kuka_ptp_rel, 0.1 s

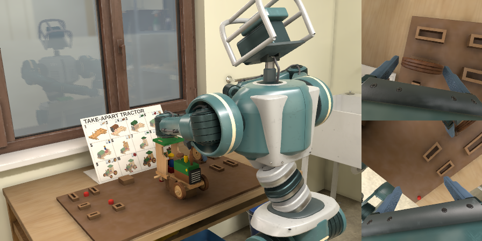R joints 103 48 -104 122 95 -81 12, 378 -169 164, 0 1 -100, 87 -50 0, 102. L joints 78 -6 -95 46 88 -50 -40, 587 -140 58, 24 -42 -87, -97 -1 -26, 106. Torso joints 352. Base. Camera -710 852 640, 79 -55 -25, -58 -81 -4

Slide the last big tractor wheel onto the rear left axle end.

L: PTP_REL {A1 -0.11, A2 -0.06, A3 0.22, A4 -0.29, A5 0.25, A6 -0.12, A7 -0.94}
L: GRIP(78.3)
